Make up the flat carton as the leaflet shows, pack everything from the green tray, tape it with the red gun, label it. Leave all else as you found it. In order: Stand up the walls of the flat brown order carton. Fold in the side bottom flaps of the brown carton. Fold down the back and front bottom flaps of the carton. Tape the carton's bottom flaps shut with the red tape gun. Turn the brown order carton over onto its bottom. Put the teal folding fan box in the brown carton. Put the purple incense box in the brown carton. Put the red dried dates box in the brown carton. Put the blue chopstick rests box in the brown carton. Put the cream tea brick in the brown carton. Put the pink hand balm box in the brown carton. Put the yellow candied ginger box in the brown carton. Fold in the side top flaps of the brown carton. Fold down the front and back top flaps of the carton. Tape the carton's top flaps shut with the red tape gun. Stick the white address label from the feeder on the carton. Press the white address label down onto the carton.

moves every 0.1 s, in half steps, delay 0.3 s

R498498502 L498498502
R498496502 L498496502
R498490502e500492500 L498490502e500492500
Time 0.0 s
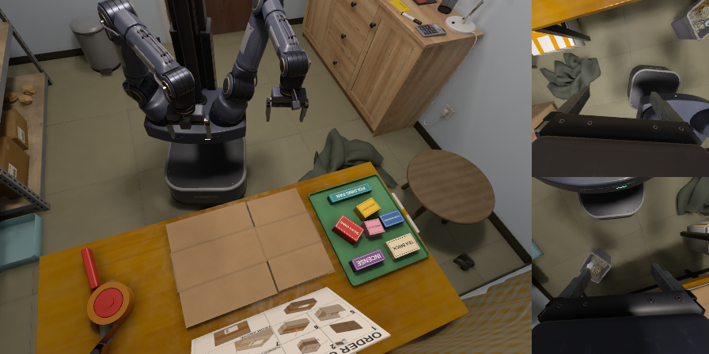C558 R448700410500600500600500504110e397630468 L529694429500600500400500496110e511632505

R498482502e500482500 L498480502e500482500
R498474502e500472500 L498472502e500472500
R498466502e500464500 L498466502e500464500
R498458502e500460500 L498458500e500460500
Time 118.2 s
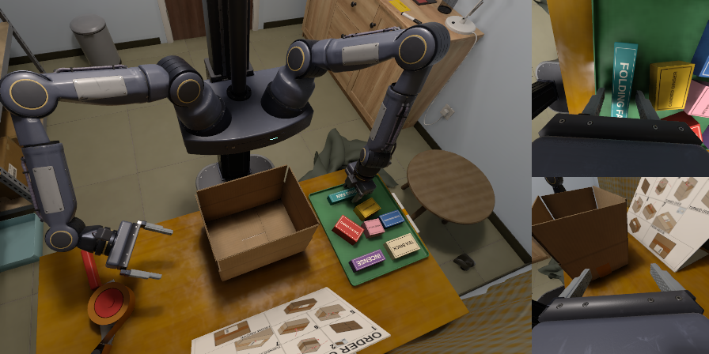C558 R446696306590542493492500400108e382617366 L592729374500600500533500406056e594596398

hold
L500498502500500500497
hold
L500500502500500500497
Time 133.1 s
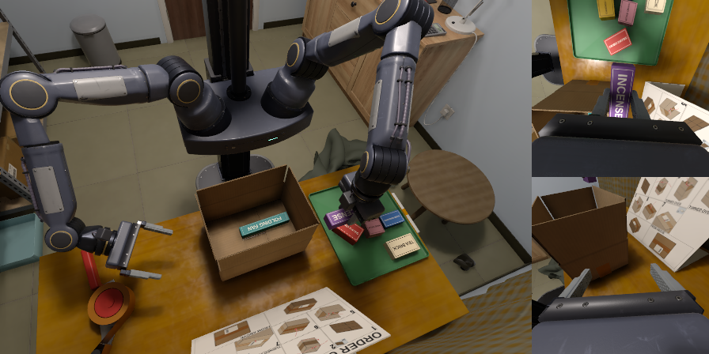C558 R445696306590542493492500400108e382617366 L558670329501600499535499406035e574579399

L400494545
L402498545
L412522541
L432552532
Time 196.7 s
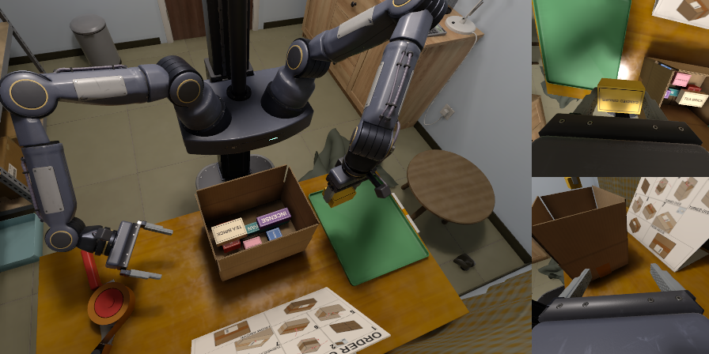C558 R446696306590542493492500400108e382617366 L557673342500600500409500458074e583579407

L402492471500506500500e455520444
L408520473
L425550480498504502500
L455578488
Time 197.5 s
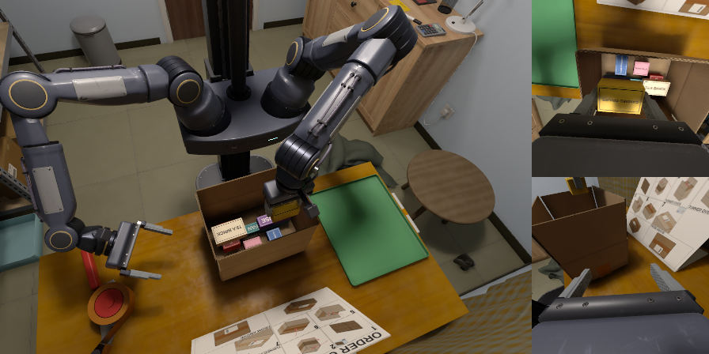C558 R445696306590542493492500400108e382616366 L521680331500600500407500464074e566589385

L502602502e490556460
L502592502e490552466
L502574502
L502552502
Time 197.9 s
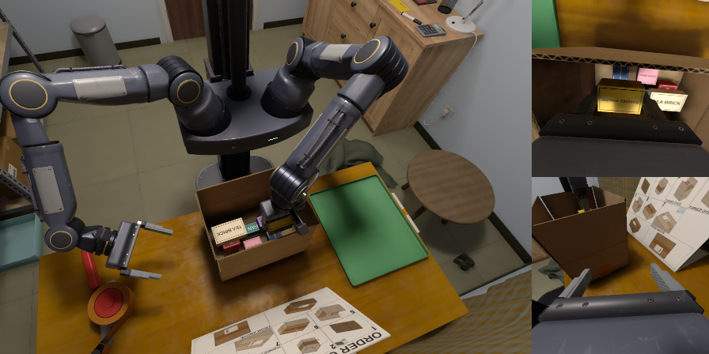C558 R446696306590542493492500400108e382616366 L521704331500600500407500464074e564601376

L500536504
L500516502
hold
hold
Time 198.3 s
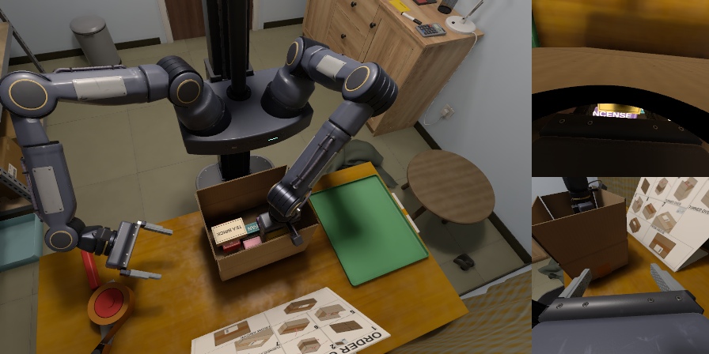C558 R445696306590542493492500400108e382616366 L521719331500600500407500464074e562608371

hold
hold
L502498504
hold
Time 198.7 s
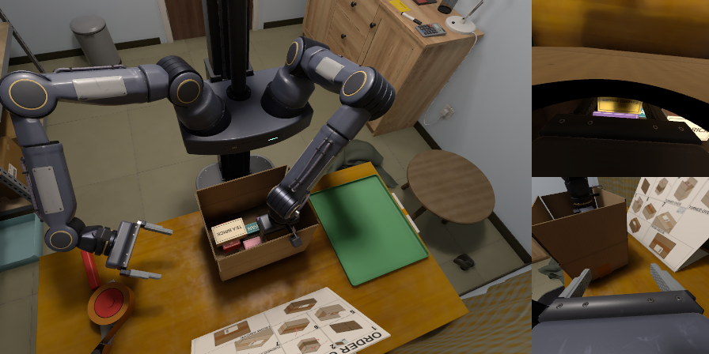C558 R445696306590542493492500400108e382616366 L521721331500600500407500464074e562609371

hold
hold
R500498502500500500462 L502498502500500500514
hold
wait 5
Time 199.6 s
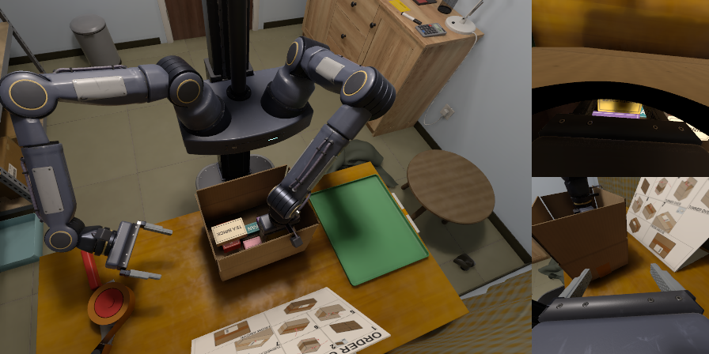C558 R445696306590542493492500400098e382617366 L522721331500600500407500464088e562608371

hold
L500474502
L500430502
L500400502
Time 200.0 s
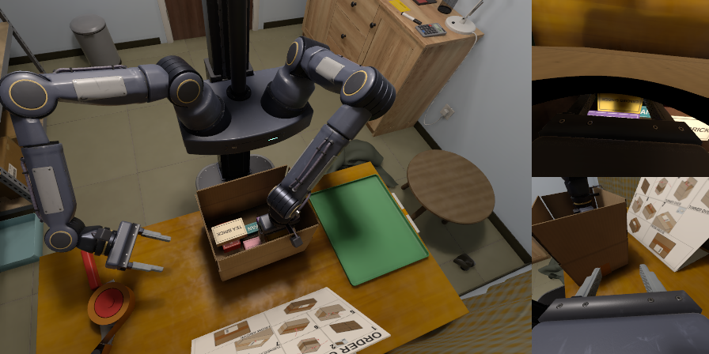C558 R445696306590542493492500400070e382617366 L522721331500600500407500464088e562608371

L500394504e518448537
L500394502e518452537
L502392502e512452537
L502394502e508456536
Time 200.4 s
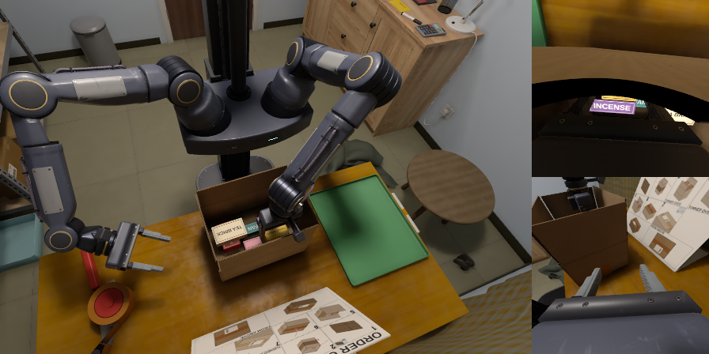C558 R445696306590542493492500400070e382617366 L521708331500600500407500464088e564600376

L502392502500498502500e506460536
L508406502504492506500e510472532
L518426499509482510500e519488521
L528452497511474513500e525498513
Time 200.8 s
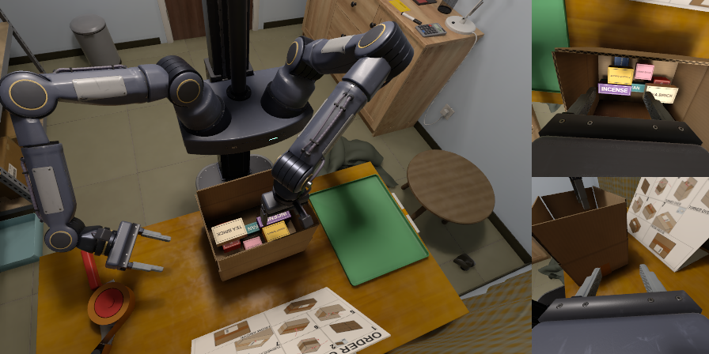C558 R445696306590542493492500400070e382617366 L522684331500600500407500464088e567590384

L530474494511472517500
L530486494511470517500
L530488494511470519500
L532488494511470519500
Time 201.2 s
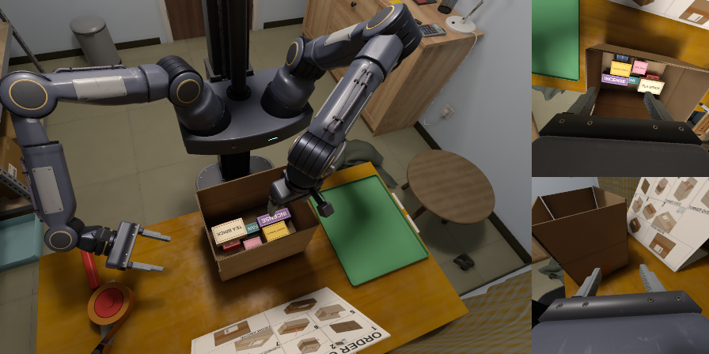C558 R445696306590542493492500400070e382617366 L526667330491599505413495450088e572586391

L532488492511470517500
L532488492511470517500
L534490492511470519500
L536490492511472519500
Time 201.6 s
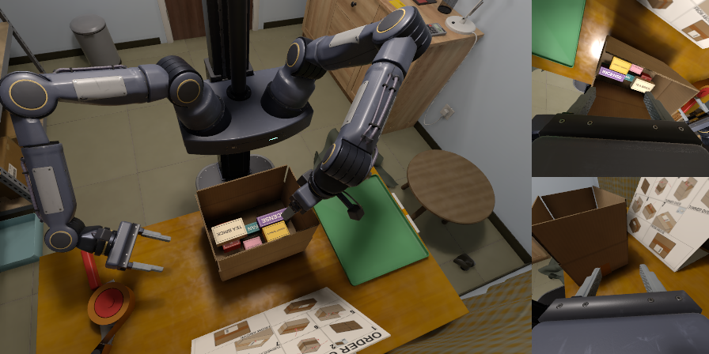C558 R445696306590542493492500400070e382617366 L531665329477597510426489433088e577587392

L538490492511472519500
R514484491500496500500 L538492492509472520500
R535458472498488500500 L540494490509470520500
R552442459498484500500 L542494490509470520500
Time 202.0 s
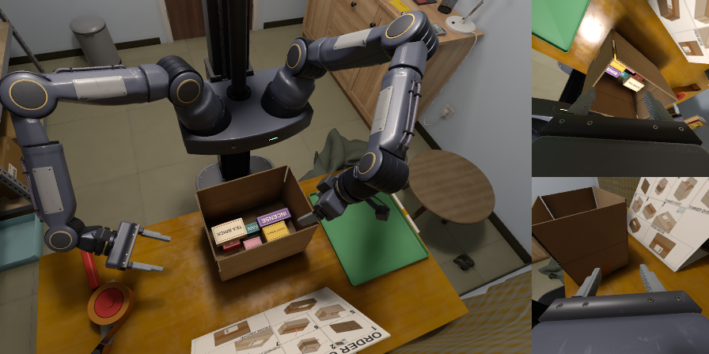C558 R445696306590542493492500400070e382617366 L540662326459591511448486416088e585591394

R558440455498484502500 L544496490507470520500
R562440459498482502500 L546496490507472522500e537526512
R566442461498482502500 L548498492507472522500e537530512
R568446462500484502500 L550500491507472522500e535528514
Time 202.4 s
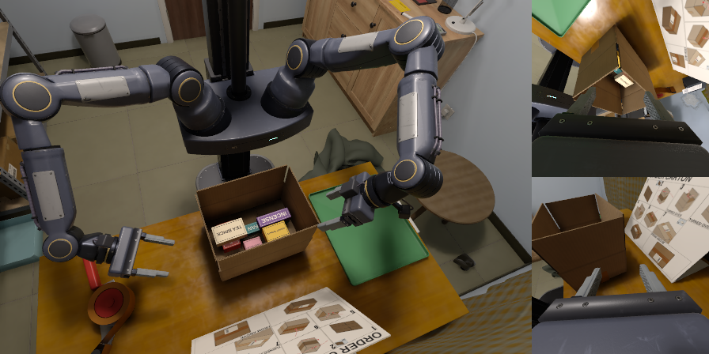C558 R453687299591542501501499400070e389614359 L548661323444583506470486406088e592595396

R570450468500484502500 L552500491507470520500
R575456472498484502500 L556502491505470520500
R581460474498484504500 L560504493505470522500
R583466478500484504500 L560504495505472522500
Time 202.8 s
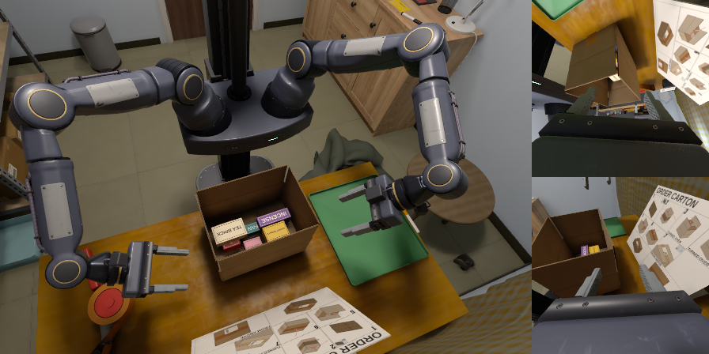C558 R468675290589544512514499401070e401612350 L559661320431572496494489401088e599600400

R587472483500484504500 L564504497503472522500
R590476489498486506500 L566504499503472522500
R590478495498486506500 L568504498503472522500
R570484498498488504500 L554504499503478518500
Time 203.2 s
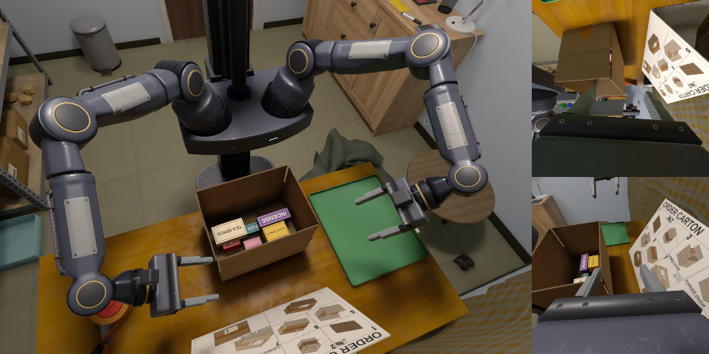C558 R486667284585547524527500404070e416614340 L572662318423561482518494402088e607606405

R532494500 L524502503500490508500
hold
hold
hold
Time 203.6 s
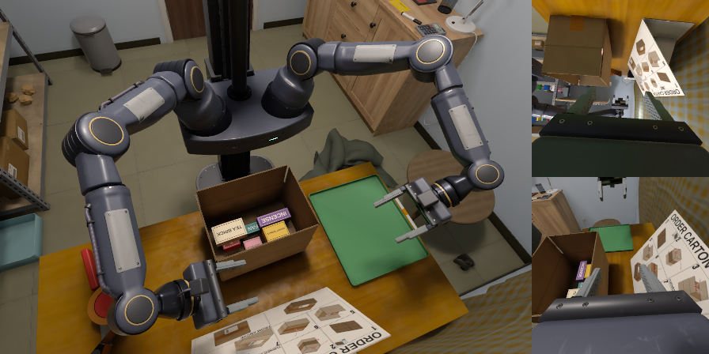C558 R503663283581550532536500407070e428615336 L585664318419550469536500407088e611610408

hold
hold
L496498500
hold
hold
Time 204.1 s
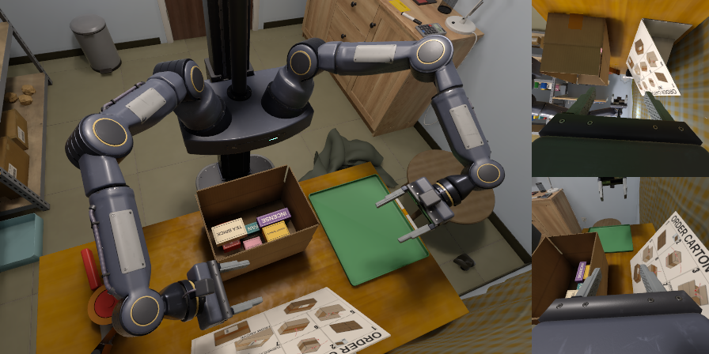C558 R503663283581550531536500407070e427615336 L585663318419550469536500407088e611610408

hold
B497497500
B490488500
B480475501
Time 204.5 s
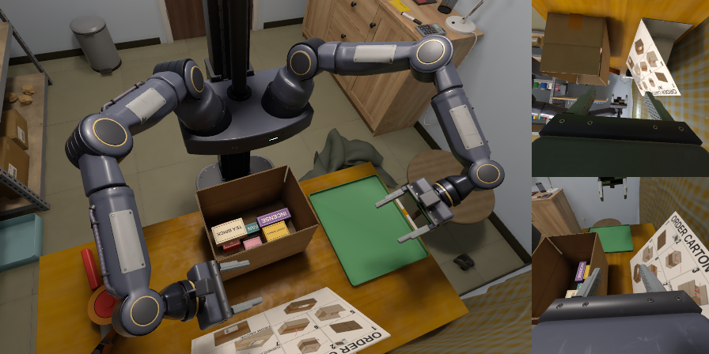C558 R503664283581550531536500407070e427615336 L585663318419550469536500407088e611610408

B472465501
B468460501
R498498502 B469461501
B473466501
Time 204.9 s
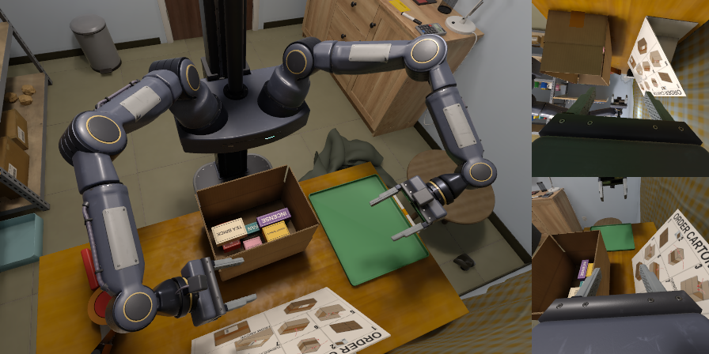C558 R497664285581550531536500407070e421615338 L579664320419550469536500407088e604610411

B480475500
B490488500
hold
hold
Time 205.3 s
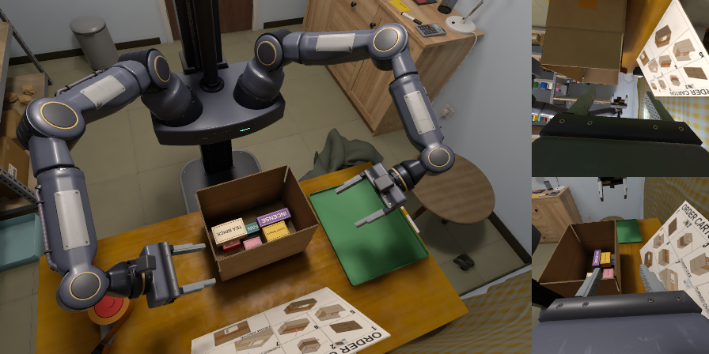C558 R476663292581550531536500407070e401615345 L558663328419550469536500407088e584610418

hold
hold
L496496504
hold
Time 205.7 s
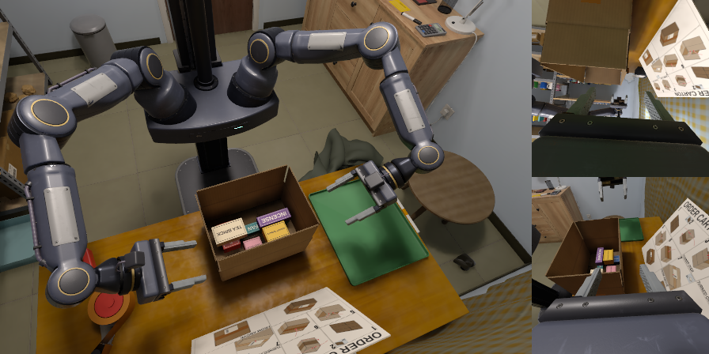C558 R473664293581550532536500407070e398615346 L555664329419550469536500407088e581610419

hold
R500500502 L498500502
R498510502e504514498 L498510502e500514496
R498526502e502530498 L498524502e500530496
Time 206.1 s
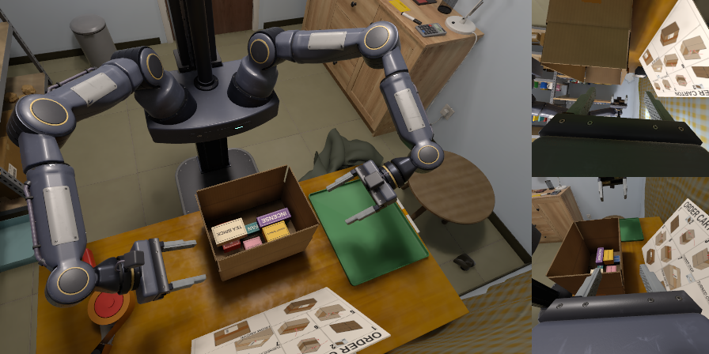C558 R473663294581550531536500407070e397615346 L555663329419550469536500407088e580610420

R500540502e502544498 L500540502e500542496
R500550502e502550496 L500550502e500548496
R498544504e504546498 L498544502e500546496
R498538504e504544500 L498538502e500544498
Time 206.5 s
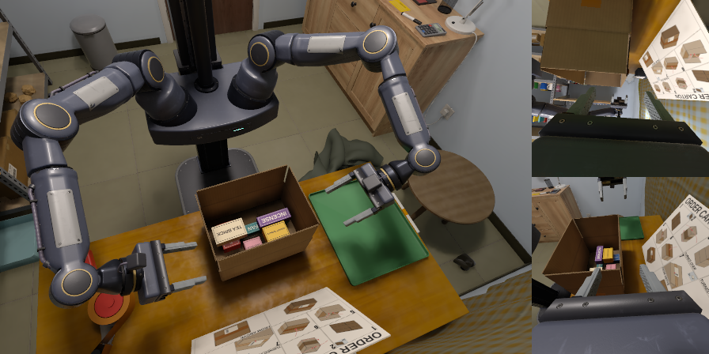C558 R473668294581550531536500407070e397618346 L555667329419550469536500407088e581613420

R500538502e504546498 L498538502e500546496
R500540502e504546498 L500540502e500546496
R498538502e504544498 L500538502e500544496
R498530502e502540500 L498530502e498540498
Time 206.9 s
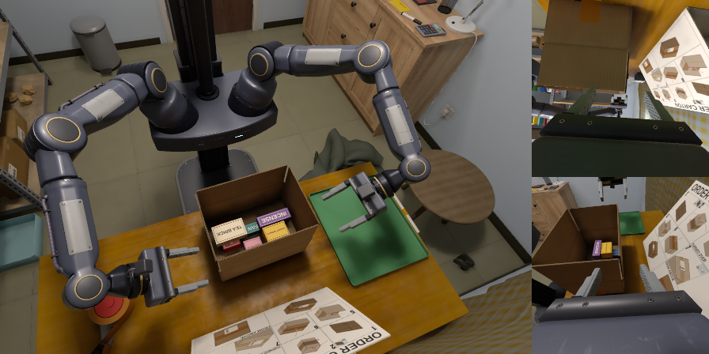C558 R473679294581550531536500407070e397630346 L555679329419550469536500407088e581625419

R500514502e502528500 L498514502e498526498
Re504510500
hold
R498500502
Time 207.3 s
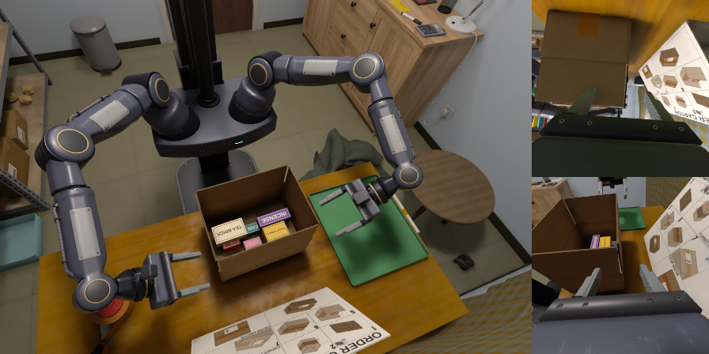C558 R473686294581550532536500407070e397637346 L555686329419550469536500407088e581632420

hold
L500500502500500500522
hold
hold
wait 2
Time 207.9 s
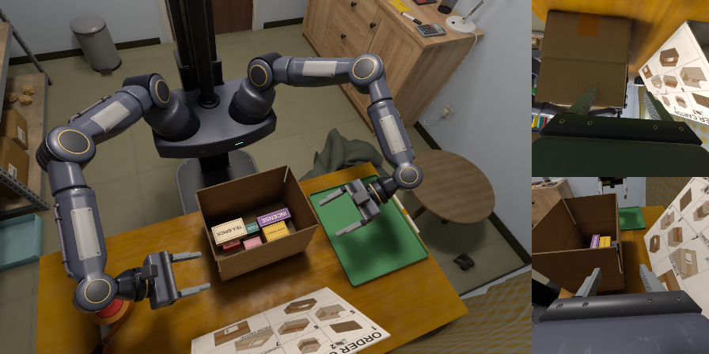C558 R473685294581550531536500407070e397637346 L555685329419550469536500407088e581632420

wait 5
L498498502
R514500507 L480500493
R533500514500502500500 L457500482
R547502520 L445504477
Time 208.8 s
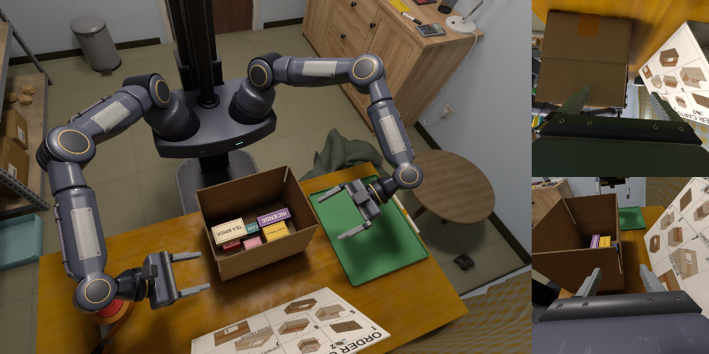C558 R473685294581550531536500407070e397637346 L555685329419550469536500407110e580632420

R551508521 L445510481
R549518521 L447518483
R547526522 L449524483
R545536520 L453536484
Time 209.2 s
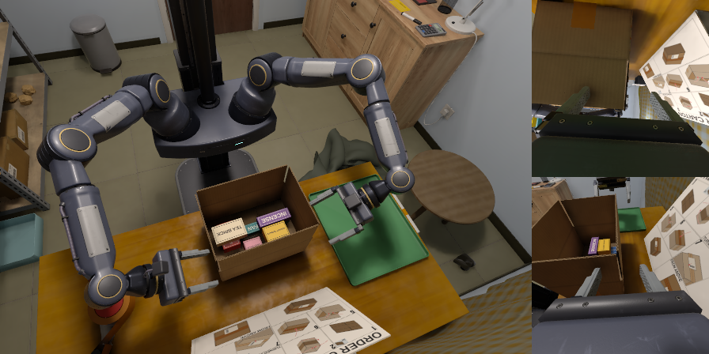C558 R481686297581550531536500407070e400636346 L546686325419550469536500407110e578632416

R539546518 L461548488
R527556513 L474560491
R514554507 L486564495
R504542504 L496548498
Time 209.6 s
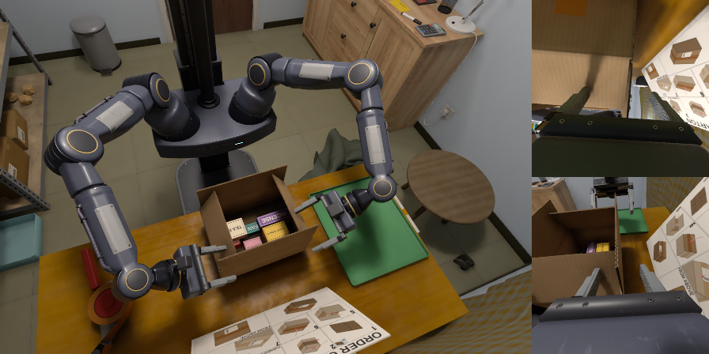C558 R490692300581550531536500407070e404638345 L536692321419550469536500407110e577635412

L500520502
L502508504
hold
R498504502498500500460
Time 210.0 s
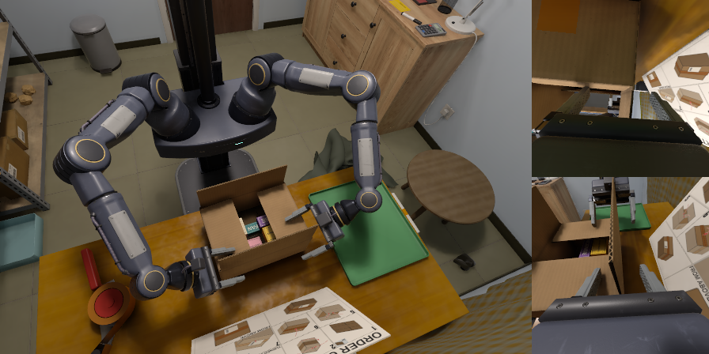C558 R493700301581549531536501407070e405642344 L533702320419549469536501407110e577639409

R498502502498500500460
R498498502498500502460
R498498500498500502460
R498500500498500500460
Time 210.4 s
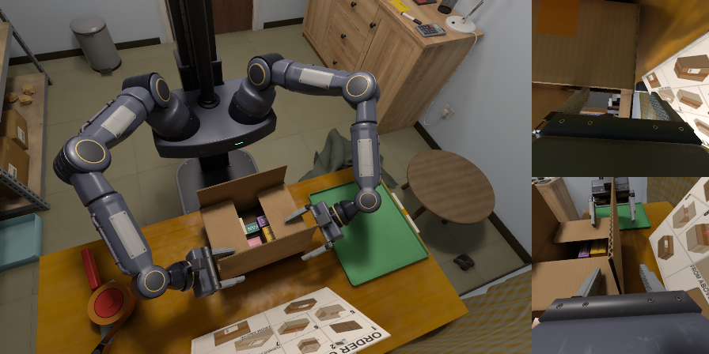C558 R493701302581549531536500407070e404642344 L533702320419549469536501407110e577639409

R496502502500500500462
hold
hold
hold
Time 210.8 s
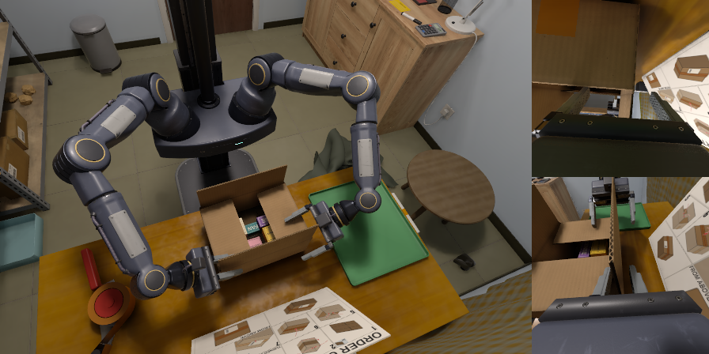C558 R493700301581550531535500406024e405641344 L533702320419549469536501407110e577639409

hold
hold
R498502502490500497500
R498502504476500493500
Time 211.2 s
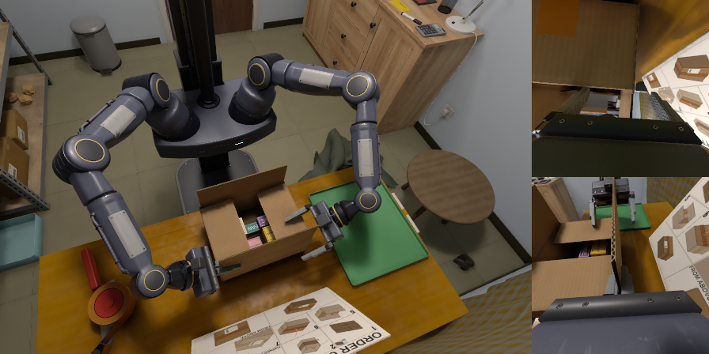C558 R493700302581549531535500406003e404641344 L533702320419549469536501407110e577639409

R496504504467500490500
R496504504465500488500
R496504504465500488500e460506508
R496504504465500488500
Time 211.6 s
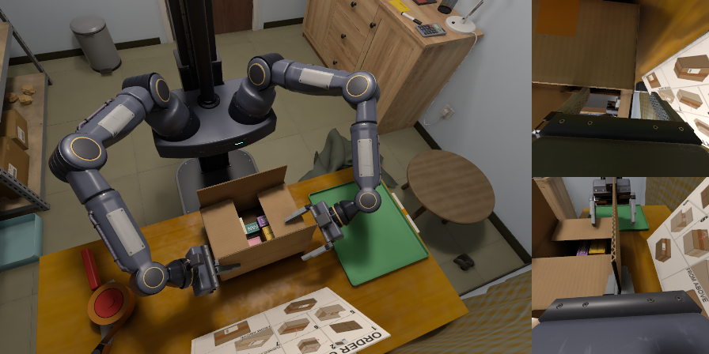C558 R493700302583549525535488407003e400640345 L533702320419549469536501407110e577639409

R496504504463500488500
R496504504463500488500
R498504502463500486500 L527486513
R498506502463500486500 L561466525
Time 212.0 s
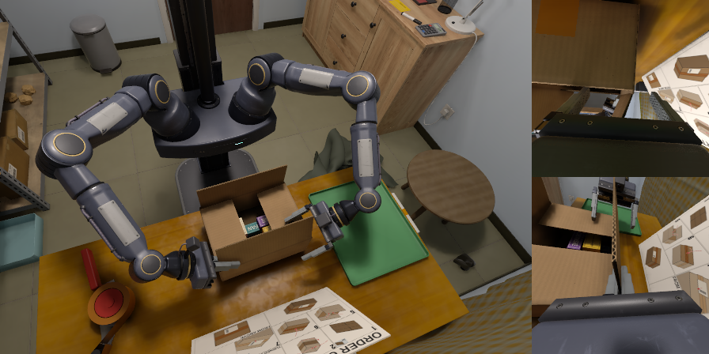C558 R493700302588546514533463413003e392640347 L533702320419549469536501407110e577639409

R498506504463502486500 L580450536500500496500
R498506504465502486500 L574442542502500494500e512466543
R498504502474500491500 L547436554505502486500
L519430563509502478500
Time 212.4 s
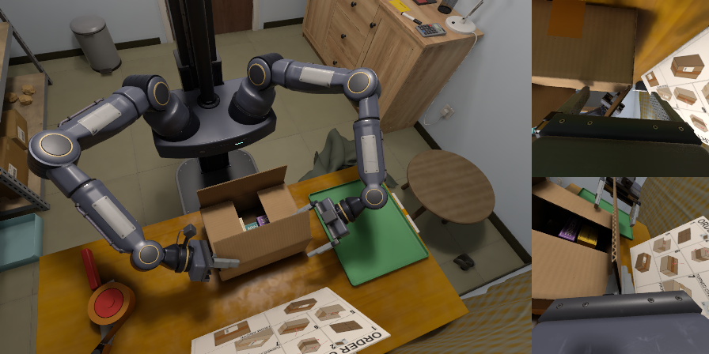C558 R493700303592540503529440426003e384646349 L541698323419550469536500407110e579635414

L492432569511500471500
R498504500496502498500 L480432571512500467500
L473438565510500467500
L467444558508500466500
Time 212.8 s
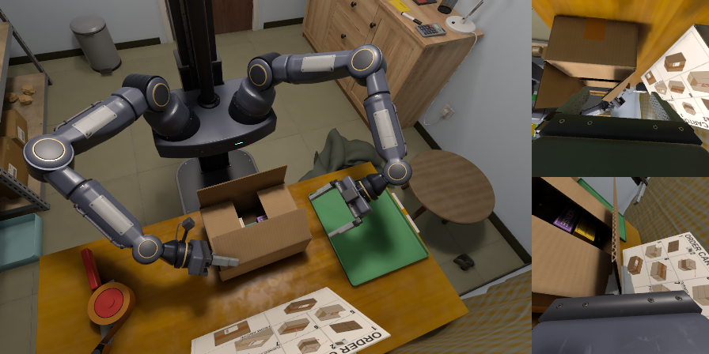C558 R493701303594535498526429434003e381649349 L549683335426561472536500407110e575618426

L456456548506498466500
L448470535502498466500
L441484521498498466500
L435492511496496466500
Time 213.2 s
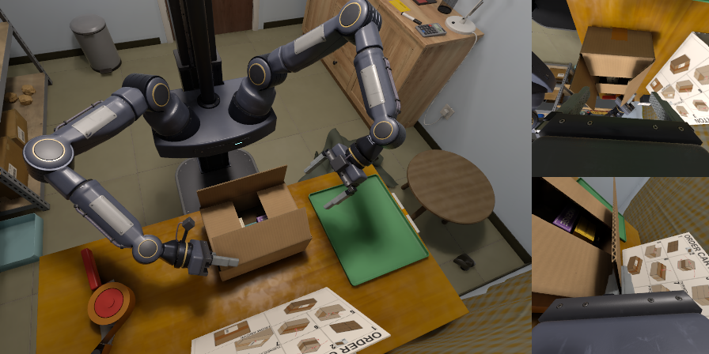C558 R493701303594535498525429435003e381650349 L543671349445580476537497407110e562598439

L428496506494496466500
L428498504494496466500
L428500504494496466500
L430498504492496466500
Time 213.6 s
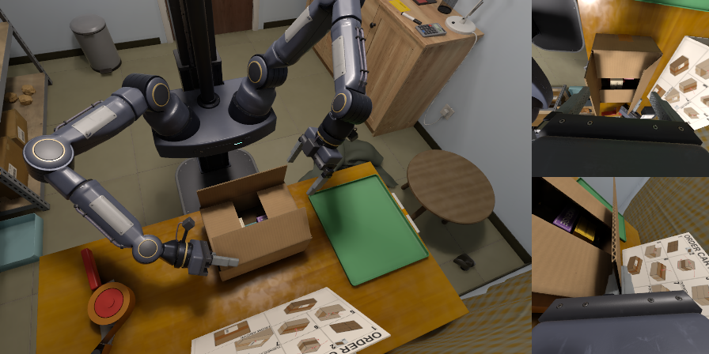C558 R493701303594535498525428435003e381650349 L529668353469591473537486408110e551590444

L450498505495496476500
L478498503
hold
hold
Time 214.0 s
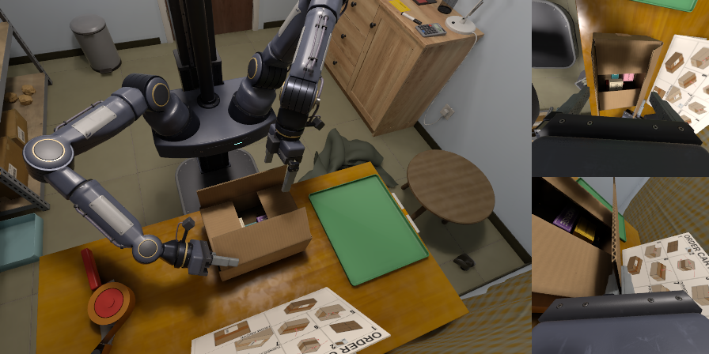C558 R493701303594535498525428435003e381650349 L514667353493595468534472410110e543587442

hold
hold
L500532504492500498500e508504496
L502562502486502499500
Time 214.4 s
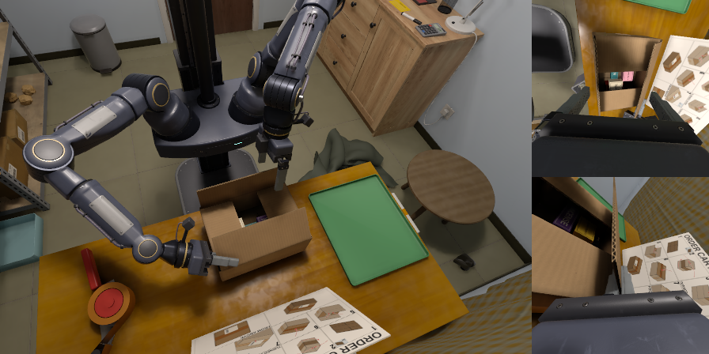C558 R493701303594535498525428435003e381650349 L513668353495595468534472410110e543587441

L507560486486502499500
L512538467486502499500
L518522453484502499500
L523514447486500499500
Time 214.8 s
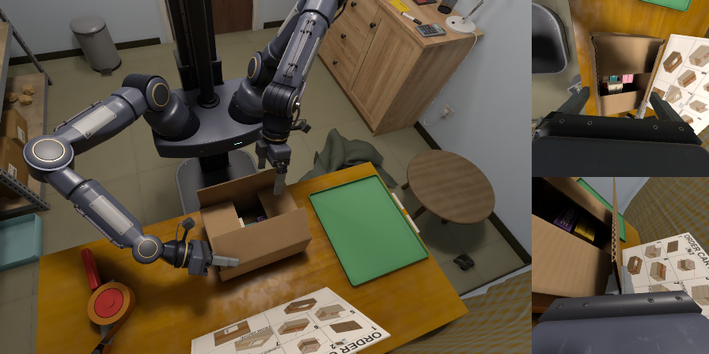C558 R493701303594535498525428435003e381650349 L513676353495592462534466412110e544588440

L519524451486500497500
L514538465486502497500
L507552484488502499500
L504558496488500499500
